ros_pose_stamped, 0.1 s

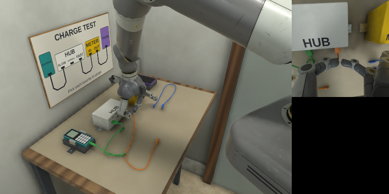R 611 155 37, 3 -6 -100, 41 -91 6, 4, tips 0 -16 157, 30 122 160, 0 12 158, -30 124 158. Base. Camera -57 481 591, 73 -42 -54, -51 -86 0
pose: {position: {x: 0.6108, y: 0.1553, z: 0.0366}, orientation: {x: 0.977, y: 0.212, z: 0.008, w: 0.031}}
gripper: {position: 0.0041}
thumb: {thumb_x: 0.0000, thumb_y: -0.0157, thumb_z: 0.1570}
index: {index_x: 0.0303, index_y: 0.1217, index_z: 0.1597}
middle: {middle_x: 0.0000, middle_y: 0.0117, middle_z: 0.1583}
ring: {ring_x: -0.0303, ring_y: 0.1237, ring_z: 0.1580}
base: {forward: 0.0000, left: 0.0000, turn_left: 0.000}

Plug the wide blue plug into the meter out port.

pose: {position: {x: 0.6079, y: 0.1190, z: 0.0514}, orientation: {x: 0.971, y: 0.238, z: 0.005, w: 0.028}}
gripper: {position: 0.0000}
thumb: {thumb_x: 0.0000, thumb_y: -0.0097, thumb_z: 0.1540}
index: {index_x: 0.0303, index_y: 0.1217, index_z: 0.1587}
middle: {middle_x: 0.0000, middle_y: 0.0017, middle_z: 0.1533}
ring: {ring_x: -0.0303, ring_y: 0.1217, ring_z: 0.1600}
base: {forward: -0.0001, left: 0.0000, turn_left: 0.000}
